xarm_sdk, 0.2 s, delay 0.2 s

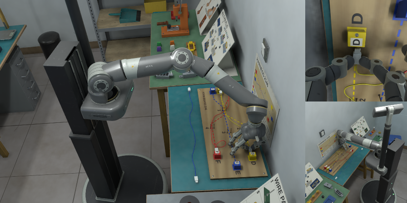R 775 -18 845, 0 0 -100, -98 -18 0, 8, tips 0 -16 174, 30 95 176, 0 16 177, -30 95 176. Base. Camera 620 -1049 2130, -22 70 -68, 97 20 -11
arm.set_servo_cartesian([774.8, -17.7, 844.6, -179.9, 0.2, -79.5])
arm.set_gripper_position(45)
arm.move_thumb(0.0, -15.5, 173.7)
arm.move_index(30.3, 95.4, 176.0)
arm.move_middle(0.0, 15.7, 177.4)
arm.move_ring(-30.3, 95.4, 175.7)
base.move(0.0, 0.0, 0.0)

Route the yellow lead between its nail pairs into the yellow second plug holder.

arm.set_servo_cartesian([778.2, -22.8, 846.0, -177.9, 0.1, -78.4])
arm.set_gripper_position(3)
arm.move_thumb(0.0, 16.6, 155.4)
arm.move_index(30.3, 94.9, 176.2)
arm.move_middle(0.0, -34.8, 142.3)
arm.move_ring(-30.3, 95.0, 175.8)
